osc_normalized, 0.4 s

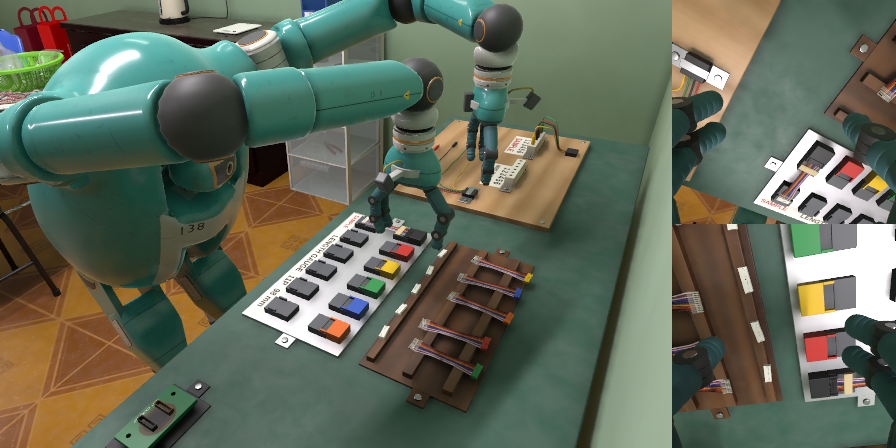R 492 114 92, 0 -1 -100, -100 3 0, 79, tips 0 -49 145, 12 48 147, -12 48 147. L 519 328 128, 0 -1 -100, 53 -85 1, 79, tips 0 49 145, 12 -48 146, -12 -48 146. Base. Camera 804 -480 532, -52 67 -54, 81 59 -4

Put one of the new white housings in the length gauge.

[0.014, 0.039, -0.028, 0.000, 0.000, 0.000, 0.08, 0.000, 0.072, -0.063, 0.000, -0.077, -0.069, 0.000, -0.077, -0.069, 0.000, 0.000, 0.000, 0.000, 0.000, 0.000, -0.26, 0.000, 0.000, 0.000, 0.000, 0.000, 0.000, 0.000, 0.000, 0.000, 0.000, 0.000, 0.000]
